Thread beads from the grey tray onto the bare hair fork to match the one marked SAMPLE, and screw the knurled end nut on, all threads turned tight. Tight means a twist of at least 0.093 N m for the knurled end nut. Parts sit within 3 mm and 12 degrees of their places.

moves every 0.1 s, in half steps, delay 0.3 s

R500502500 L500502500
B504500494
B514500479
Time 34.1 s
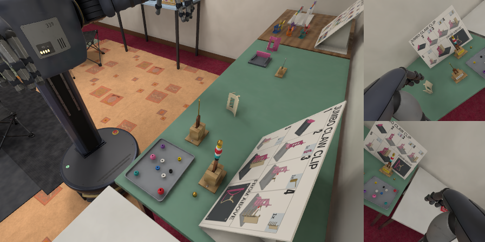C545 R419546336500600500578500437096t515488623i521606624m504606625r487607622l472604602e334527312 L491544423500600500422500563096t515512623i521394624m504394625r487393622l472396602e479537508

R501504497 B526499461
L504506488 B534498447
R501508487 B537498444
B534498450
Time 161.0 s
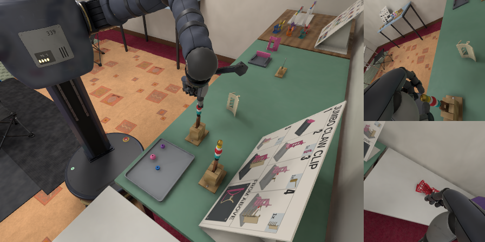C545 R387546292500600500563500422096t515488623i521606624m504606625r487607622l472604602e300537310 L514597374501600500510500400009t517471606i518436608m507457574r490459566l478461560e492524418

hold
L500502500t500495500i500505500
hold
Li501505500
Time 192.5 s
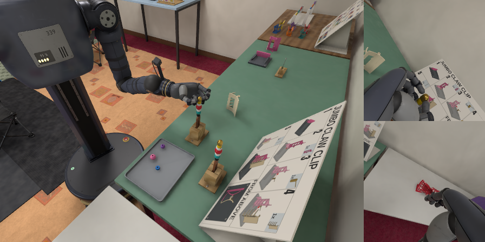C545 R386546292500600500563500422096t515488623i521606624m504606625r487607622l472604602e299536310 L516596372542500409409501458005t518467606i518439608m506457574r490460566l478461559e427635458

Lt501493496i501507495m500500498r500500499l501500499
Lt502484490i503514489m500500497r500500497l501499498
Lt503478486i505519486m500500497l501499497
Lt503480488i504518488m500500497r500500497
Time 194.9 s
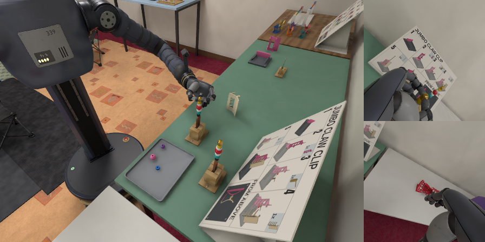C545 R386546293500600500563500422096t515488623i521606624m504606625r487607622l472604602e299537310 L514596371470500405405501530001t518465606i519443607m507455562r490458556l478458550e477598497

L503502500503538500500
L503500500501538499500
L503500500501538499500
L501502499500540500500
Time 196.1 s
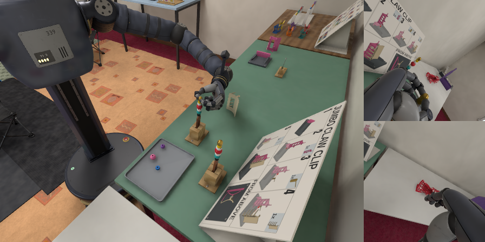C545 R387546292500600500563500422096t515488623i521606624m504606625r487607622l472604602e299537310 L513596372411500453453500589001t518465606i519443607m507455562r490457556l478458550e497582477

hold
Lt501488493i501510495
Lt499500500i500501500
Lt500501500i500499500
Lt500503500i500498499
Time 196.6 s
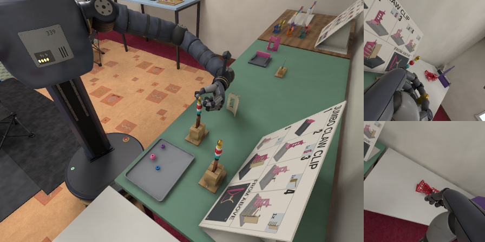C545 R386546292500600500563500422096t515488623i521606624m504606625r487607622l472604602e299537310 L513596372411500454454500589001t518465606i519443607m507455562r490457556l478458550e497582476

Lt500504499i500497499
Lt500508499i500492500m500501503r500501502l500501501
Lt499511500i499487501m500501506r500500504l501502505
Lt499507500m500500507r500502506l500502504
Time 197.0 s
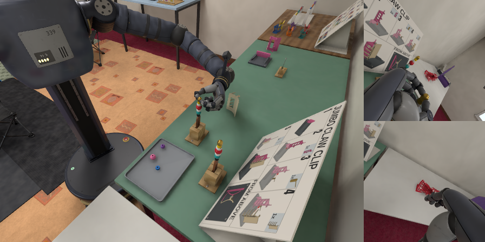C545 R386546292500600500563500422096t515488623i521606624m504606625r487607622l472604602e299537310 L513596372411500455455500589005t518468607i518441607m507455562r490457556l478458550e497582476

Li499494500m500500506r500501503l501502504
Li499499500m500500505r500503504l500501504
L510500505m500501504r500502503
L525494512m500501503l500499503
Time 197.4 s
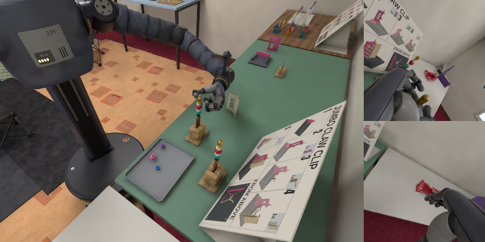C545 R386546292500600500563500422096t515488623i521606624m504606625r487607622l472604602e299537310 L513596372411500455455500589021t517478607i518429608m507456569r490458561l478460554e497582476

L537478526r500500502l501500502
L540456537
L534438542l500500501
L525428545r500499501
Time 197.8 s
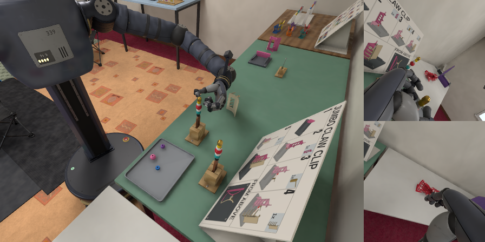C545 R386546292500600500563500422096t515488623i521606624m504606625r487607622l472604602e299537310 L516595374411500455455500589020t517478606i517429607m507457573r490461564l478461558e497581476

L517436539
L512454527e502458523
L506474516
L504490507500500500500
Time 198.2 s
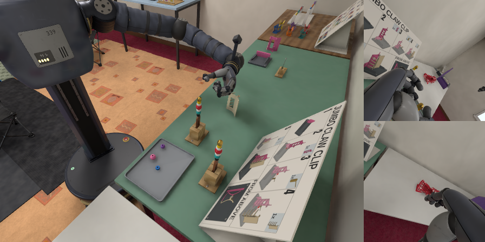C545 R386546293500600500563500422096t515488623i521606624m504606625r487607622l472604602e299537310 L523581383411500455455500589020t517478606i517429607m507457574r490460566l478461560e498574481

hold
hold
L500502500
hold
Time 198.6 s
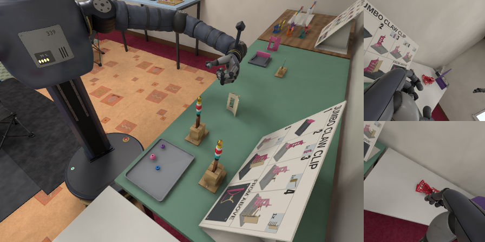C545 R386546292500600500563500422096t515488623i521606624m504606625r487607622l472604602e300537310 L524576386411500455455500589020t517478606i517429607m507457574r490460566l478461560e498570483

hold
hold
hold
hold
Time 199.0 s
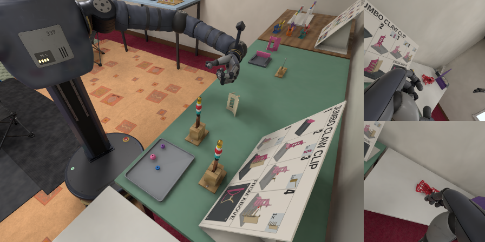C545 R386546292500600500563500422096t515488623i521606624m504606625r487607622l472604602e300537310 L524576386411500455455500589020t517478606i517429607m507457574r490460566l478461560e498570483

hold
hold
hold
hold
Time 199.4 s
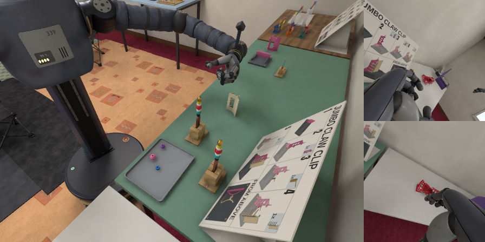C545 R386546292500600500563500422096t515488623i521606624m504606625r487607622l472604602e300537310 L524576386411500455455500589020t517478606i517429607m507457574r490460566l478461560e498570483

done
